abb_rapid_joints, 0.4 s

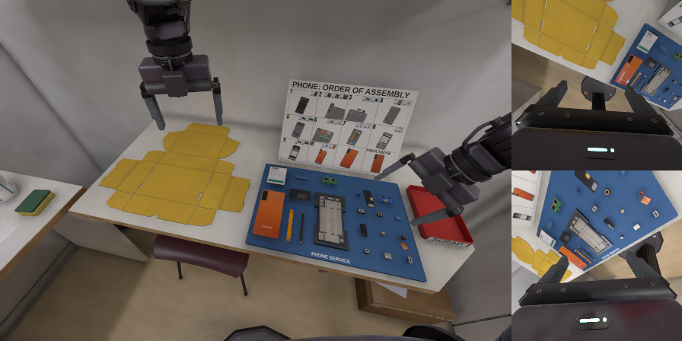R joints 71 103 -59 120 -80 26 -4, 366 -377 194, 18 37 -91, -86 -40 -33, 110. L joints 143 6 -130 78 -74 57 150, 524 73 339, 0 0 -100, 0 -100 0, 110. Torso joints 744. Base. Camera 133 -14 594, 67 -9 -74, -13 -99 0
T_ROB_R: MoveAbsJ [70.5,102.7,-58.5,120.3,-80.2,26.4,-3.7], vmax, fine, tool0;
T_ROB_R: g_MoveTo 110.0;
T_ROB_L: MoveAbsJ [142.6,6.4,-130.1,77.6,-74.2,57.1,149.9], vmax, fine, tool0;
T_ROB_L: g_MoveTo 110.0;
Set_torso [743.5];
Set_base [0.0,0.0,0.0];

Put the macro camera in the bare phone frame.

T_ROB_R: MoveAbsJ [83.2,95.1,-74.9,120.5,-80.5,21.3,-36.0], vmax, fine, tool0;
T_ROB_L: MoveAbsJ [142.6,6.4,-130.0,77.6,-74.3,57.1,150.0], vmax, fine, tool0;
Set_base [-0.2,-0.1,0.0];
